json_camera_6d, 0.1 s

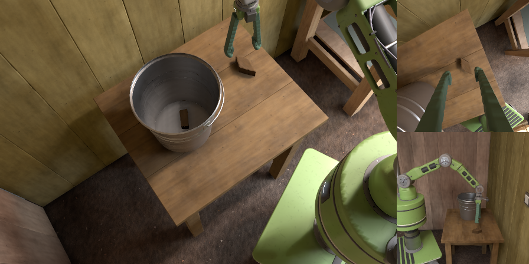R 159 -306 1320, 5 40 92, 96 -28 7, 81. Camera 1997, -5 -39 -92
{"arm": {"position": [0.159, -0.306, 1.320], "rotation": [-0.288, -0.872, 0.395, 0.956, -0.285, 0.069], "gripper": 0.081}}

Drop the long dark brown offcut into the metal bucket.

{"arm": {"position": [0.172, -0.292, 1.365], "rotation": [-0.297, -0.874, 0.384, 0.953, -0.294, 0.069], "gripper": 0.081}}
